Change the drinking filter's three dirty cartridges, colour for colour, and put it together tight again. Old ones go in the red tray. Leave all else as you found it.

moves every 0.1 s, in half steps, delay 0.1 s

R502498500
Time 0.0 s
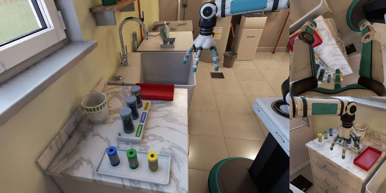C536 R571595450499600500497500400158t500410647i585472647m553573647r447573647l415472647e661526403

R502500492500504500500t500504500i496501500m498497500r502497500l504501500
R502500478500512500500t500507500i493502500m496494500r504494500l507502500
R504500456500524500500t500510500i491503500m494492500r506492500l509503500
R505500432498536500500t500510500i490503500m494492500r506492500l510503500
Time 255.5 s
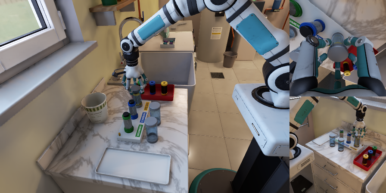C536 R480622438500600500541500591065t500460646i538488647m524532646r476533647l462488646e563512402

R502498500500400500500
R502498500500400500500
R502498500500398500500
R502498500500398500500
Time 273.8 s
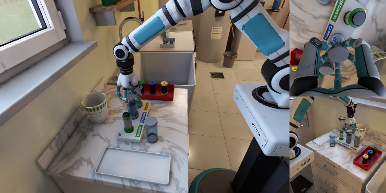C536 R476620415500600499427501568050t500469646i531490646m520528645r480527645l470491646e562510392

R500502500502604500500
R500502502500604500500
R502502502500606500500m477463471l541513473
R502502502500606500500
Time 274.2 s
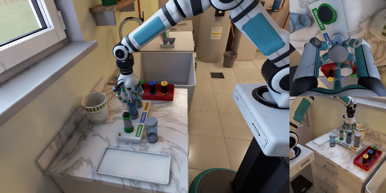C536 R475620414500600500497500600050t500469646i531490646m520528645r480527645l470491646e562510392

R502502502500606500500
R502502502500606500500
R502502502500606500500
R504502502500606500500
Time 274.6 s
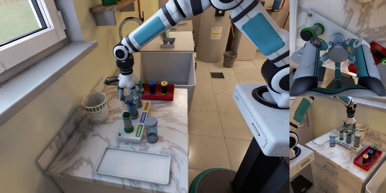C536 R475620414500600500569500572050t500469646i531490646m520528645r480527645l470491646e562509392

R504502502500604500500
R504500502498600498500
R504500502498566498500
R504500500500524500500
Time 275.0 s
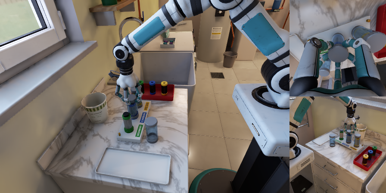C536 R475620415500600500600500502050t500469646i531490646m521528645r480527645l470491646e562509392

hold
hold
Rt500518492i474510487m486477487r515479488l525508488
R506502500500496500500t500502499i497501499m498497499r502498499l503501499
Rt500499500i500500501m500500501r500500501l500500501
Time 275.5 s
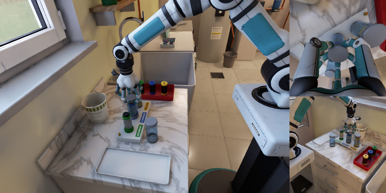C536 R475620415500600500600500492051t500469646i531490646m521528645r480527645l469491646e562509392

R504502500498496498500i501500500m500501500r500501500l499500500
R504502502t500500499
R504502502500496500500m500500499r500501499l500501499
R504502500500482500500t500497500i503499500m503503500r498503500l497500500
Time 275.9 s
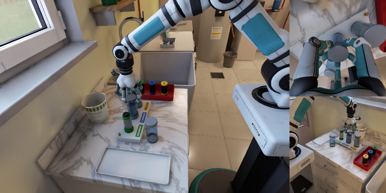C536 R475620415500600500600500494055t500466646i534489647m522530646r479529646l467489647e562510392

R504500500500462500500t500494500i505499499m504505500r496505500l494498499
R504498502500434500500t500493501i506498500m504505501r496505501l493498500
R502496502500410500500t500496501i503499500m501502501r498502501l496498500
R502496502500400500500m500500501r500500501
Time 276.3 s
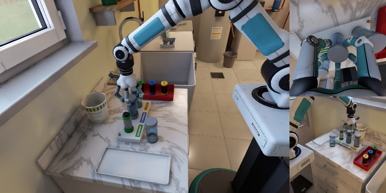C536 R475621415500600500597500524065t500460646i538488646m525534646r476533646l463488646e562510392

R502498500500398500500m499498500
R502498500500398502500
R502498502498398500500m499499500
R504498502500398500500
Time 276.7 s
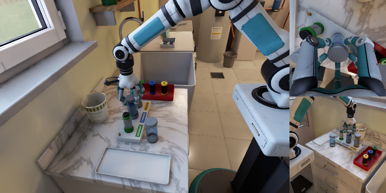C536 R475621415500600500545500590066t500459647i539487646m524533647r476533647l461487646e562509392

R502498502500400500500
R502496500500400500500
R502498500500398500500
R502498500500398500500
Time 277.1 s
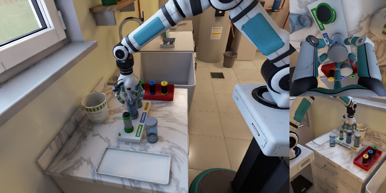C536 R475621415500600500479500598066t500459647i539487646m524533647r476533647l461487646e562509392

R502498500500398500500
R502498502500398500500
R504498502500400500500
R504498502500400500500
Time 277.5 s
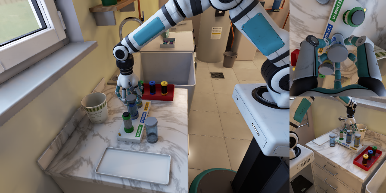C536 R475621415500600500416500554066t500459647i539487646m524533647r476533647l461487646e562509392

R502498500500398500500
R502498500500398500500
R502498500500400500500
R502498502500400500500
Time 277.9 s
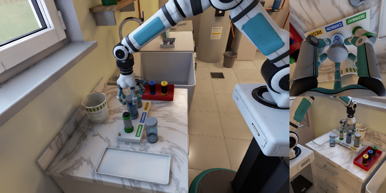C536 R475621415500600500402500480066t500459647i539487646m524533647r476533647l461487646e563509392

R502498502500398500500
R502498500500398500500
R502496500500398500500
R502496500500398500500
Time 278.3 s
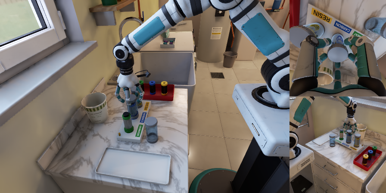C536 R475620415500600500444500417066t500459647i539487646m524533647r476533647l461487646e562509392

R504498502500400500500
R504498502500400500500
R502498500500398500500
R502498500500398502500
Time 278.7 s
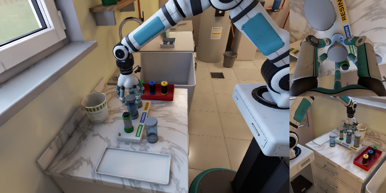C536 R476620415500600500527500404066t500459647i539487646m524533647r476533647l461487646e562509392

R502498500500406502500
R502498502500442500500
hold
R502498500500498500500
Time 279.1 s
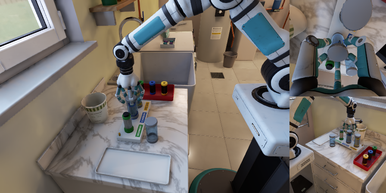C536 R475620415500600500573500432066t500459647i539487646m524533647r476533647l461487646e563509392

hold
hold
hold
R504498502500502500500t500504500i497501500m498497500r502497500l502501500
R504498502500504500500t500505500i496501500m497496500r503496500l504501500
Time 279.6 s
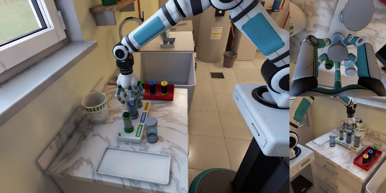C536 R475620415500600500574500432066t500459647i539487646m524533647r476533647l461487646e563509392

R502498502500506500500t500506500i496501500m497496500r503496500
R502498500500510500500t500505500i496501500m497496500r503496500l504501500
R502500500500530500500t500505500i496501500m497496500r503496500l504501500
R502500500500554500500t500501500i496502501m499498500r503495500
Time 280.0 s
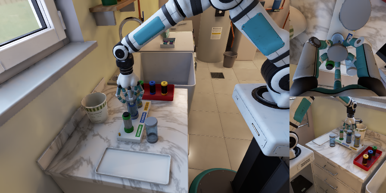C536 R475620415500600500568500427055t500465647i535489646m521529647r479529647l465489646e563509392

R502498500500576500500t500500499i501500500m500500499r500500499l504501500
R502500502500594500500t500509497i492503497m493491496r506491496l508503497
R502500502500602500500t500522490i474509487m482477486r516477486l525508488
R504498502500602500500t500532483i461513475m474466474r525466474l538512476
